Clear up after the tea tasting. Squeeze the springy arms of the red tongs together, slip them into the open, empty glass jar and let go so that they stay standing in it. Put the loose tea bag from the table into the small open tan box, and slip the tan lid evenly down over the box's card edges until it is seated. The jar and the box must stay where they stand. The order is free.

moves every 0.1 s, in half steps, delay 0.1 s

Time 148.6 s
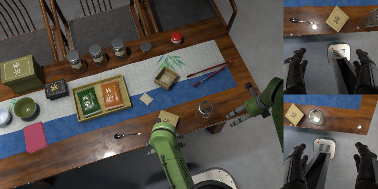C567 R595756332489599504590508543126t518426647i518574647m482574647r482426647e627725264 L511764302505599509597493521126t518574647i518426647m482426647r482574647e535727229

hold
R500504500 L500504498
R500516500e500518500 L500518498e500518500
R500534498e500534500 L500534500e500534500
R500548498e500546498 L500546500e500544500
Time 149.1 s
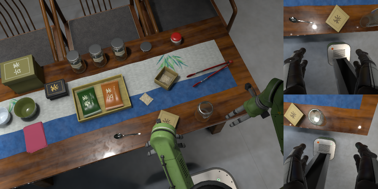C567 R595760332489599504590508542126t518426647i518574647m482574647r482426647e627728264 L511768302506599509597493521126t518574647i518426647m482426647r482574647e535731229

R500552500e500550498 L500550500e500548498
R500550500e500550500 L502550498e500550498
R502546498e500548500 L502546498e500548500
R502542498e500544500 L500544500e500546500
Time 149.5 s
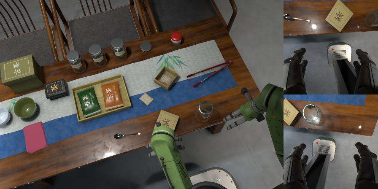C567 R595771333489599504590508542126t518426647i518574647m482574647r482426647e627739264 L511779302505599509597493521126t518574647i518426647m482426647r482574647e535742229

R500538498e500540500 L500540500e500542500
R500528498e498532502 L500528498e498534502
R500514500e498518502 L500512498e498518502
Re500504500
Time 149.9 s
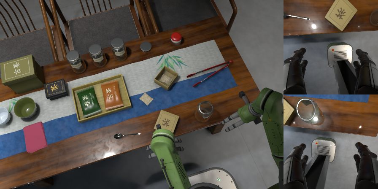C567 R595777333489599504590508542126t518426647i518574647m482574647r482426647e627746264 L511785302505599509597493521126t518574647i518426647m482426647r482574647e535749229

Re500500500 Le500500500
hold
R500500498
L500500502t500497500i500503500m500503500r500497500
L495504518504496502500t500492500i500509500m500509500r500491500
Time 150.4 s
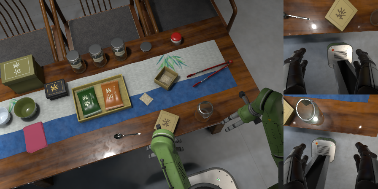C567 R595777332489599504590508542126t518426647i518574647m482574647r482426647e627746264 L511785302505599509597493521126t518574647i518426647m482426647r482574647e535749229

L490506536510492502500t500488500i500512500m500512500r500488500
L484510555514488505500t500489500i500511500m500511500r500489500
L477512573518484507500t500492500i500511500m500511500r500489500
L474514585522480509500t500494500i500511500m500511500r500489500
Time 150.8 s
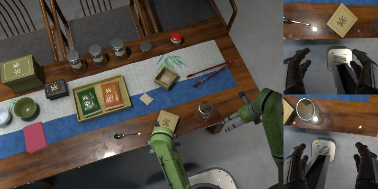C567 R595777332489599504590508542126t518426647i518574647m482574647r482426647e627746264 L508787311502599516596494527106t518561647i518439647m482439647r482561647e532754236

L474514589524478509500t500495500i500511500m500511500r500489500
L474514589526478511500t500495500i500511500m500511500r500489500
L472516589525478513500t500493500i500511500m500511500r500489500
L474516587525478513500t500492500i500511500m500511500r500489500
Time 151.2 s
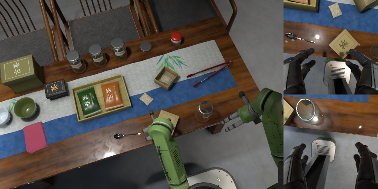C567 R595777333489599504590508542126t518426647i518574647m482574647r482426647e627746264 L501790330491595531591495541087t518554647i518452647m482452647r482548647e529761245

L476516583525478515500t500491500i500512500m500512500r500488500
L476518579525478517500t500491500i500505500m500505500r500495500
L477518577523478517500t500491500i500505500m500505500r500495500
L479518571523478517500t500492500i500503500m500503500r500497500
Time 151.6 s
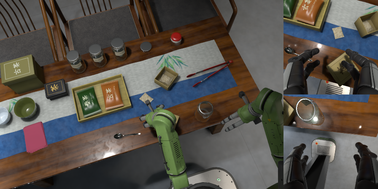C567 R595777333489599504590508542126t518426647i518574647m482574647r482426647e627746264 L495794349475587543584497555065t518544647i518463647m482463647r482537647e528765252

L479518567523478519500t500500499i500502500
L481518563523478521500t500492498i500515497m500515497r500485497
L483516559521480521500t500498500i500501500m500501500r500499500
L486516551517482519500t500495500m500499500r500501500
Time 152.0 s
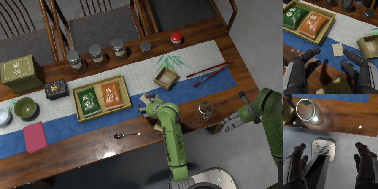C567 R595777333489599504590508542126t518426647i518574647m482574647r482426647e627746264 L490797364456575549574499568050t518537646i518470646m482471646r482529646e528766259

L486514541515484515500i500494501
L491510530511488513500
L493504520508492510500
L498502510
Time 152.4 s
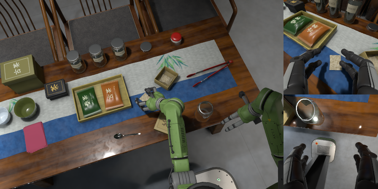C567 R595777333489599504590508542126t518426647i518574647m482574647r482426647e627746264 L486800372443566550566500575052t518534646i518466647m482467646r482533646e528766265

hold
L498498500502500500500
hold
hold
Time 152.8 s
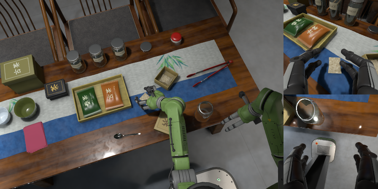C567 R595777333489599504590508542126t518426647i518574647m482574647r482426647e627746264 L486800373442564550565500576052t518534646i518466647m482467646r482533646e528766265

hold
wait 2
L502498496
hold
hold
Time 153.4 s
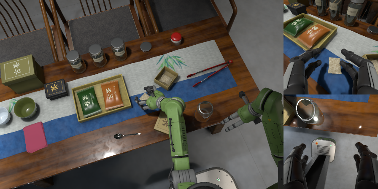C567 R595777333489599504590508542126t518426647i518574647m482574647r482426647e627746264 L486800373442564550565500576052t518534646i518466647m482467646r482533646e528767265

hold
L506508510500502500500
L511518521500504500500
L511528519
L508534510500502500500
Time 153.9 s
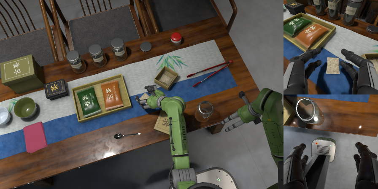C567 R595777333489599504590508542126t518426647i518574647m482574647r482426647e627746264 L488803376443564551567500575052t518534646i518466647m482467646r482533646e528766267

L504536502
L500532498
L500528498
L500524498
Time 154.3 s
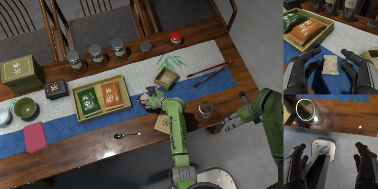C567 R595777333489599504590508542126t518426647i518574647m482574647r482426647e627746264 L488810377443564551567500574052t518534646i518466647m482467646r482533646e528767268

L500514498
L500504498
hold
hold
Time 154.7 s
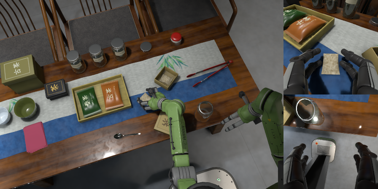C567 R595777333489599504590508542126t518426647i518574647m482574647r482426647e627746264 L488813377443564551567500574052t518534646i518466647m482467646r482533646e528767268

Lt500498500i500503500m500503500r500497500
Lt500496500i500505500m500505500r500495500
Lt500496500i500505500
Lt500496500i500505500m500505500r500495500
Lt500496500i500505500m500505500r500495500
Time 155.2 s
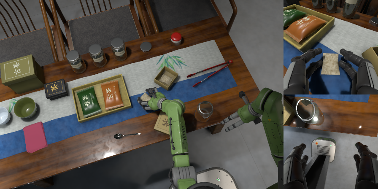C567 R595777333489599504590508542126t518426647i518574647m482574647r482426647e627746264 L488813377443564551567500574043t518530646i518471647m482471647r482529647e528767268

Lt500496500i500505500m500505500r500495500
Lt500496500i500505500m500505500r500495500
Lt500496500i500505500m500505500r500495500
Lt500496500i500505500m500505500r500495500
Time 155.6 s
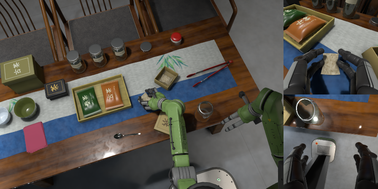C567 R595777333489599504590508542126t518426647i518574647m482574647r482426647e627746264 L488813377443564551567500574033t518525646i518476647m482476647r482524647e528767268

Lt500496500i500505500m500505500r500495500
Lt500496500i500505500m500505500r500495500
Lt500496500i500505500m500505500r500495500
Lt500496501i500505500m500505500r500495500
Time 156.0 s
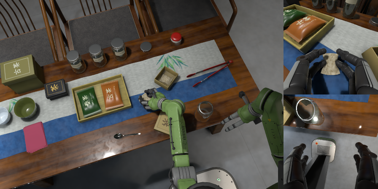C567 R595777333489599504590508542126t518426647i518574647m482574647r482426647e627746264 L488813377443564551567500574022t518520646i518482647m482481647r482519647e528767268

Lt500496501i500505500m500506500r500494500
Lt500496500i500505500m500506500r500494500
Lt500494500i500505500m500506500r500494500
Lt500494500i500505500m500506500r500494500
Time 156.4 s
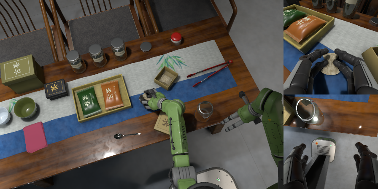C567 R595777333489599504590508542126t518426647i518574647m482574647r482426647e627746264 L488813377443564551567500574013t518516647i518487647m482486647r482515647e528767268

Lt500495500i500505500m500507499r500493499
Lt500494500i500505500m500507499r500493499
Lt500494500i500506500m500508499r500492499
Lt500495500i500506500m500507499
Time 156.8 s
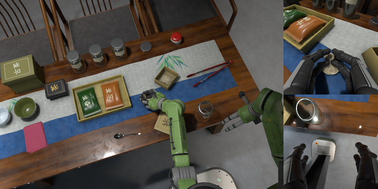C567 R595777333489599504590508542126t518426647i518574647m482574647r482426647e627746264 L488813377443564551567500574000t518508647i518493647m482490648r482510648e528767268

Lt500494500i500506500m500508499r500493499
L500498498t500493499i500506499m500503498
L500484500t500496498i500505497m500507497r500494497
L500464500t500491496i500514494m500514494r500486494
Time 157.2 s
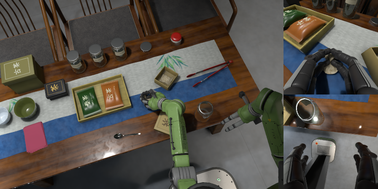C567 R595777333489599504590508542126t518426647i518574647m482574647r482426647e627746264 L488812377443564551567500574000t518506648i518493649m482491648r482508648e528767268

L504440502500502500500t500487493i500521489m500522490r500480490
L514426505t500483491i500525487m500526487r500475487
L535432518498504498500m500526487
L557450531496508496500
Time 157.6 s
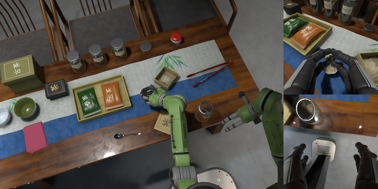C567 R595777333489599504590508542126t518426647i518574647m482574647r482426647e627746264 L490800378444564552568500573000t518505647i518495648m482491648r482508648e529766268

L572470541496510496500
L580484546496510496500
L582494546496512496500
L578494543496512496500
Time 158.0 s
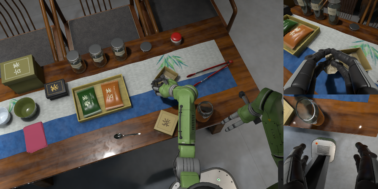C567 R595777333489599504590508542126t518426647i518574647m482574647r482426647e627746264 L508794389450568554574500567000t518505647i518495648m482491648r482508648e533761279

L568496537496510496500
L557498531496508496500
L543498522498506496500
L529496515498506498500
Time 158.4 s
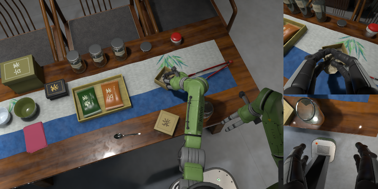C567 R595777333489599504590508542126t518426647i518574647m482574647r482426647e627746264 L521794397455570555578500563000t518505647i518495648m482491648r482508648e537757286

L514498507
L506498502
L502500498
hold
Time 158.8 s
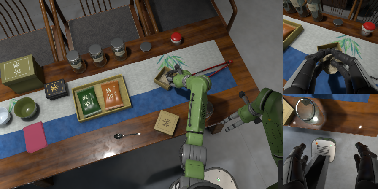C567 R595777333489599504590508542126t518426647i518574647m482574647r482426647e627746264 L523794398456571555579500562000t518505647i518495648m482491648r482508648e538756287

hold
hold
hold
hold
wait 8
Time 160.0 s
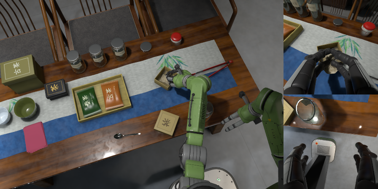C567 R595777333489599504590508542126t518426647i518574647m482574647r482426647e627746264 L523794398456571555579500562000t518505647i518495648m482491648r482508648e538756287

hold
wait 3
L489502512
L477506525
L468512537502500498500
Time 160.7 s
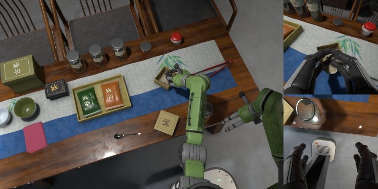C567 R595777333489599504590508542126t518426647i518574647m482574647r482426647e627746264 L521795400456571555579500562000t518505647i518495648m482491648r482508648e537755288

L466520539
L477530527502500500500
L490536510
L498534500
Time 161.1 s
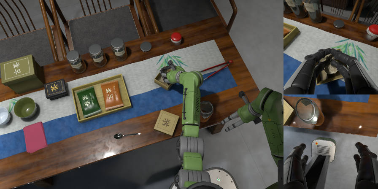C567 R595777333489599504590508542126t518426647i518574647m482574647r482426647e627746264 L516801407456571556578500562000t518505647i518495648m482491648r482508648e535752295

L500528498
L500516498
hold
hold
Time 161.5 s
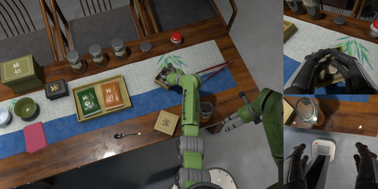C567 R595777333489599504590508542126t518426647i518574647m482574647r482426647e627746264 L516805407456570556579500562000t518505647i518495648m482491648r482508648e535752295

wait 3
Lt500484492
L500498498t500489494i500518490m500520490r500481490
Lt500502498i500502496m500505496r500495496
Lt500512499i500489498m500492498r500508498
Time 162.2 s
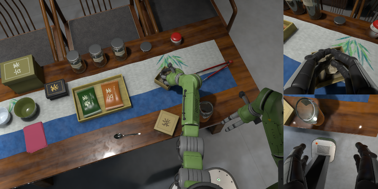C567 R595777333489599504590508542126t518426647i518574647m482574647r482426647e627746264 L516805407456570556579500562000t518505647i518495648m482491648r482508648e535753295

Lt500513500i500486500m500489499r500511499
Li500487501m500488500r500513500
Lm500493500r500507500
Lm500498500r500502500
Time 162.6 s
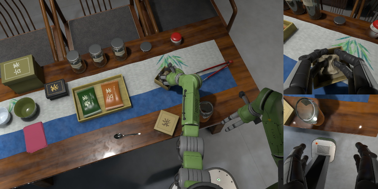C567 R595777333489599504590508542126t518426647i518574647m482574647r482426647e627746264 L516805407456570556579500562020t518518647i518483647m482481647r482519646e535753295

hold
hold
hold
R512494511500504500500 L502480494t500504500i500496500m500497500r500504500
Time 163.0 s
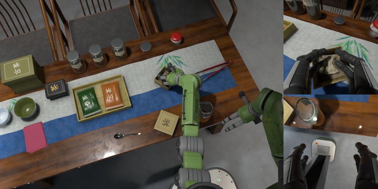C567 R595777333489599504590508542126t518426647i518574647m482574647r482426647e627746264 L516805407456570556579500562022t518519647i518481647m482480647r482520646e535753295

R525490527500510500500 L504460490500498500500t500510500i500490500m500491500r500509500
R538486544500514500500 L507440480500496500500t500515500i500485500m500486500r500514500
R546482554500518500500 L508436464500494500500t500517500i500482500m500482500r500517500
R540484546502516500500 L505452438500488502500t500518500i500481500m500481500r500519500
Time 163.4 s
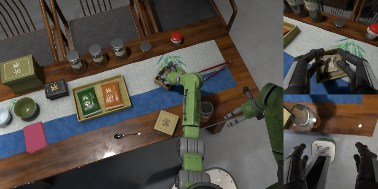C567 R601775340489599504593509535126t518426647i518574647m482574647r482426647e625743270 L517796404456570555578499563044t518531647i518470647m482471647r482529647e536754291

R521490521502510498500 L501478422500482502500t500518500i500481500m500481500r500520500
R506496502 L500494444500486502500t500518500i500481500m500481500r500520500
L499498478t500518500i500481500m500481500r500519500
Lt500518499i500481499m500481499r500519499
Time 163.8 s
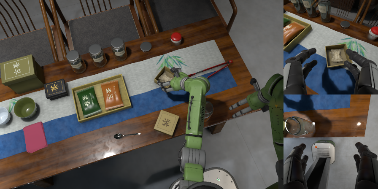C567 R605773345490599505595508529126t518426647i518574647m482574647r482426647e624742272 L518792392450570552572500569089t518553647i518448647m482448647r482552647e537757284

Lt500519499i500481499m500481499r500518499
Lt500511499r500513499
L500498496t500506500m500492500r500507500
Lt500502500
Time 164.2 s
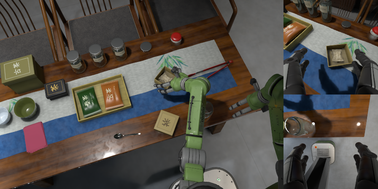C567 R605774345490599505595508529126t518426647i518574647m482574647r482426647e624742272 L518792392450570551572500570126t518573646i518427646m482427646r482573646e537757284

R498498494
hold
hold
R500498498
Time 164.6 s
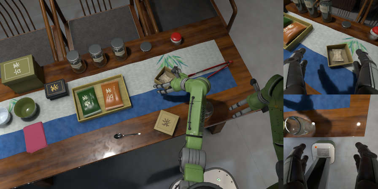C567 R605773344490599505595508529126t518426647i518574647m482574647r482426647e624742272 L518792392450570551572500570126t518575646i518426646m482426647r482574646e537757284

hold
L499500486500496500500
L500502466500492500500
L501506442500486500500
L500512418500482498500
